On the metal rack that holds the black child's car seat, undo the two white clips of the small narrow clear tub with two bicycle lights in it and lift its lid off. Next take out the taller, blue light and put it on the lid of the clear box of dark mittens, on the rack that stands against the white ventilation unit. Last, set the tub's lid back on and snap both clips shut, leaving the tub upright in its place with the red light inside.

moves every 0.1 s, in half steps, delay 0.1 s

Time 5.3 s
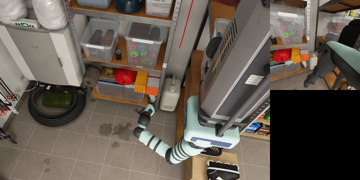C554 R531838448475582552572480566096t515488623i526605624m505606625r484606622l460602603e569804346

hold
Rm500498500
Rm500481499r501490501l500498501
Rm500456485r504458494l505476507
Rm500446462r505438467l511447495
Ri500499500m500461457r503452447l512441467
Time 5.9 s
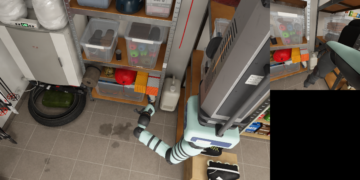C554 R531838448475582552572480566085t515488623i526605624m505570616r487574619l464585609e569804346

Rm500484471r501481459l507465454
Rr500497479l501492468
Ri500501500m500499494r500500492l499502486
Rm500500495r500500496l500501494
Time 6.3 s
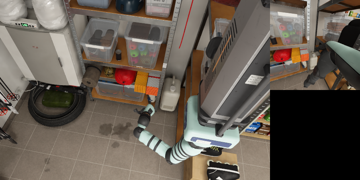C554 R531838448475582552572480566072t515488623i526605624m505543577r489540568l473538563e569804346

R500494500
R500480500e500482500
R500466500e500464500
R500454500e500456500
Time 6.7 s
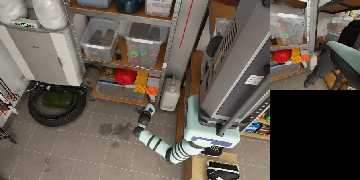C554 R531834448475581552572480566072t515488623i526605625m505543574r489540566l473538560e569803346

R500450500e499458502
R500454500e499460502
R500464500e500460500
R500478500e503464499
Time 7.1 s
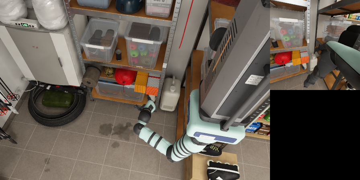C554 R531824448475582552572480566072t515488623i526605625m505543574r489540566l473538560e569793346

hold
hold
hold
hold
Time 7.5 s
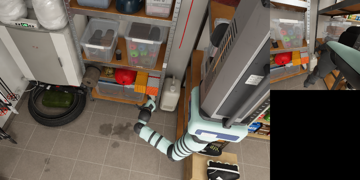C554 R531823448475582552572480566072t515488623i526605625m505543574r489540566l473538560e569789346

hold
B500501499
B500504495
B499509489
B499515482
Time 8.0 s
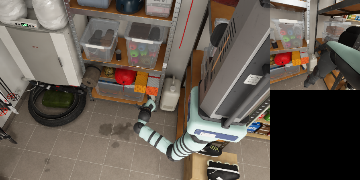C554 R531822449475582552573480565072t515488623i526605625m505543574r489540566l473538560e569789346

B499520475
B499525469
B499529464
B499534458
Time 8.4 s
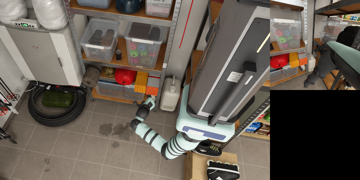C554 R531823454480582554578480559072t515488623i526605625m505543574r489540566l473538560e561789348

B498538453
B498542448
B499546443
B499550438
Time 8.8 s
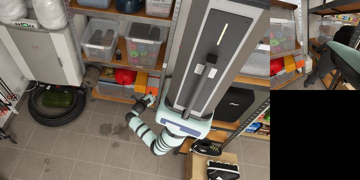C554 R532823464489582557587480545072t515488623i526605625m505543574r489540566l473538560e542789355

B499554434
B500557430
B500559427
B500561424
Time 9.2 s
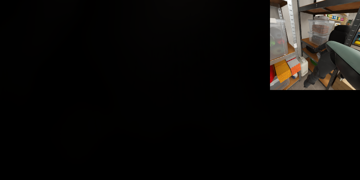C554 R535822475500582558594480528072t515488623i526605625m505543574r489540566l473538560e527789364

B500563421
B500565419
B500566418
B500567417
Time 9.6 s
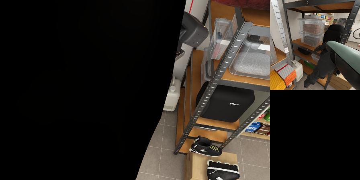C554 R542822488514582556598480505072t515488623i526605625m505543574r489540566l473538560e508789382

B500568416
B500568416
B500567417
B500566418
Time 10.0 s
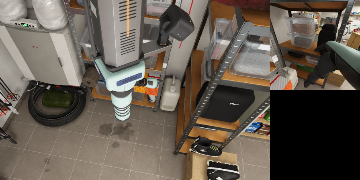C554 R553822499528582551596480480072t515488623i526605625m505543574r489540566l473538560e493789406

B500565419
B500564421
B499562423
B499560426
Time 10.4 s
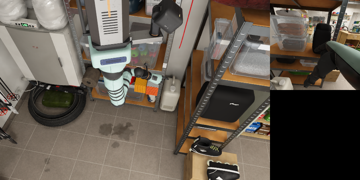C554 R565822508539582543588480457072t515488623i526605625m505543574r489540566l473538560e484789432

B499557429
B500554433
B499551437
B499547441
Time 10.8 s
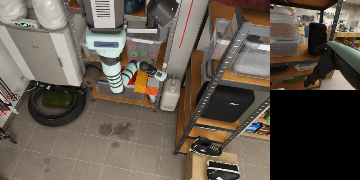C554 R579822512548582532575480437072t515488623i526605625m505543574r489540566l473538560e482789461

B499543446
B499539451
B498535457
B498531463
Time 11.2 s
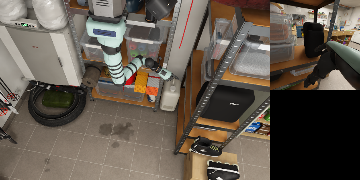C554 R587822513552582525566480427072t515488623i526605625m505543574r489540566l473538560e484789474

B499526468
B499521474
B499516480
B499510487
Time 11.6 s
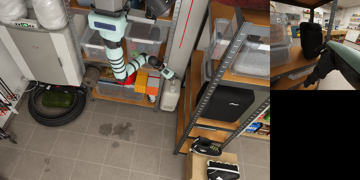C554 R593822514554582520559480422072t515488623i526605625m505543574r489540566l473538560e487789485

B500505493
hold
hold
hold
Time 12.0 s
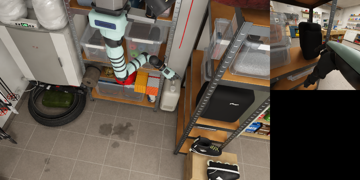C554 R594822513555582519557480420072t515488623i526605625m505543574r489540566l473538560e488789488

hold
R502472490492494492500t500502501i500498501
R503442477484488482500t500505501i499495501
R504422465478482475500t500508501i499492501
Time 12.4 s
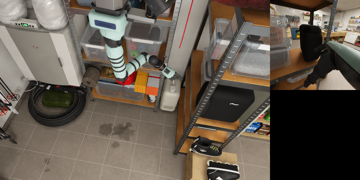C554 R594818512557580517559475423070t515489623i526604625m505543574r489540566l473538560e487789487

R506408461473478471500t500510501i499491500
R507400459471478467500t500511501i499491500
R508398458471476466500i499490500
R508398456471476466500i499490500
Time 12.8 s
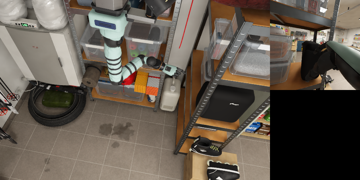C554 R597795502573567513561444444048t515503626i524590626m505543574r489540566l473538560e475790475

R506400457471476466500t500502498i499490500
R506404461473478466500t500505499i500496500
R506410461474478469500t500509500i500496500
R507412464476480470500t500501500i500497500
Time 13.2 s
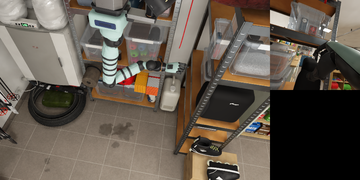C554 R599775494584553513554424465041t515507624i524581626m505543574r489540566l473538560e467789472

R506418466477480473500t501512500i499484498m500500499r500500498l500500498
R506418466477480473500t500499500i500499500m500500501r500500499l500499500
R507418464477480473500t499501500m500500501r500500501l500500501
R507418464477480473500t499501500r500500501l500500501
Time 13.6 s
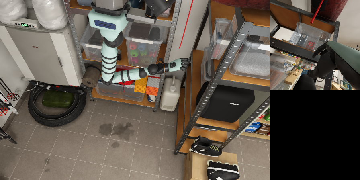C554 R601754486591536518538408490033t515512625i523576626m505543574r489540565l473537559e466789479

R508424466478482475500t500502500
R507434470481484479500
R504460480489488486500
R501486492
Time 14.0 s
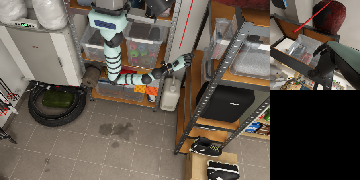C554 R602740479594525525524403506032t515514625i523578626m505543575r489540566l473537560e479790478

hold
hold
hold
R523500521501500498500
R546498544502500496500
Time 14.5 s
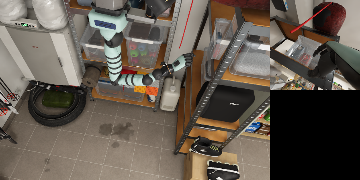C554 R602740480594524525523403506032t515514625i523578626m505543575r489540566l473537560e480790477

R564494563501500494500
R574496571501500494500
R574496571502500495500
R565496561502500495500
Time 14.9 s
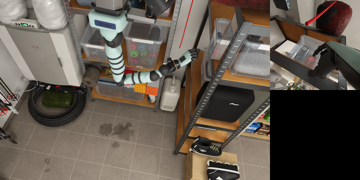C554 R617739494594520526519402505032t515514625i523578626m505543575r489540566l473537560e492789477

R552498540
R541498520501500498500
R531500505
R525500498
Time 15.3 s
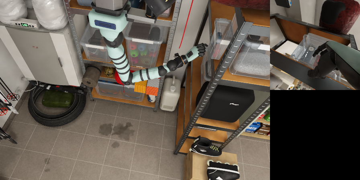C554 R627738502595518526517402504032t515514625i523578626m505543575r489540566l473537560e499788478

R519500495
R514498497
R514500497
R514500497
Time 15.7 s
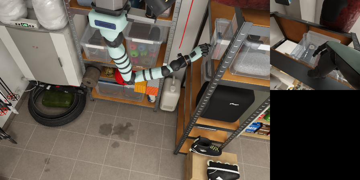C554 R632738501595518526517402504032t515514625i523578626m505543575r489540566l473537560e503786478

hold
hold
Ri500501500
hold
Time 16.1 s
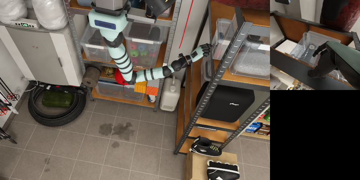C554 R633738501595518526517402504032t515514625i523578626m505543575r489540566l473537560e505786478

hold
R481498514
R464494528502504496500t500502500i500498500
R469482545504514491500t500504500i500496500
R483466558505526485500t501516497i499484497m500500498r500500498l500500498
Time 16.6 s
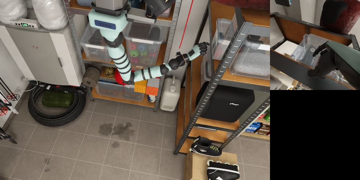C554 R629737505596516524515401503031t515515625i523578626m505543575r489540566l473537560e501787479

R494454569509536480500t500502500i500498500m500501500r500499500l500500499
R499446572510540478500r500500501l500500501
R504430570511536479500m500500501r500500501l500500501
R507416564511532481500
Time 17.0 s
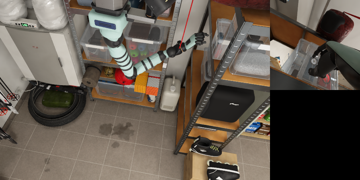C554 R628726519600500499500400495025t515519625i523574626m505544574r489540566l473537559e505785489

R509404554510526482500
R510402542511518485500
R511416531509512489500
R507434525506508492500
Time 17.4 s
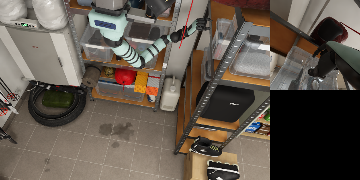C554 R630703529597488481485402487027t515518625i523575626m505544575r489540566l473537560e521774509

R505464513502504495500
R502488505
R500500500500500500500
hold
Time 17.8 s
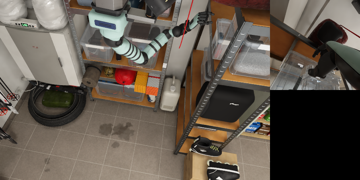C554 R630698531597486479483402486027t515518625i523575626m505544575r489540566l473537560e523771512

hold
R525504489
R546508479
R548506480500502500500
R537504486
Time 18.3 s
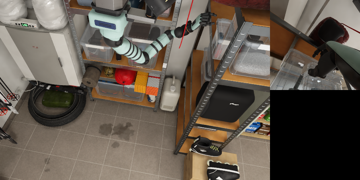C554 R637699528597486478483402486027t515518625i523575626m505544575r489540566l473537560e528769511

R531498489
R527496492
R519498497
hold
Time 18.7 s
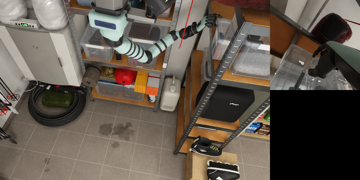C554 R643699526597486478483402486027t515518625i523575626m505544575r489540566l473537560e531767511

hold
Rt500503500i500498500
Rt500507500i500495500
Ri500495500
Rt500506500i500495500
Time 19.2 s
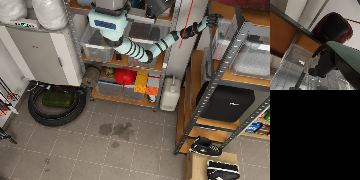C554 R644699526597486478483402486022t515521625i523572626m505544574r489540566l473537560e532766511

Rt500502499i500498499
Rt500506498i499493498m500500499r500500499l500500499
Rt501511497i499488497m500500497r500500497l500500497
Rt501513497i499486497
Rm500500497r500500497l500500497
